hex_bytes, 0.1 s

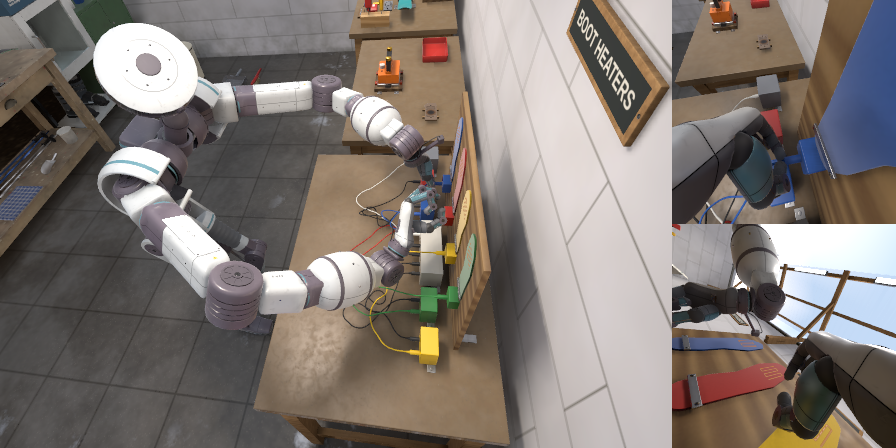R 215 811 696, 96 -15 25, -28 -73 63, 11, tips 24 36 134, 26 80 135, 9 55 93. L 239 985 928, 36 84 -40, -4 -42 -91, 0, tips 22 -48 133, 27 -68 135, 9 -56 78. Base. Camera 1127, -9 78 62, 99 11 0

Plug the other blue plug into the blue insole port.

800800800800800800E758008008008008008008008008007E57FF7F4800800800FEE800800800800800800800800800800800800
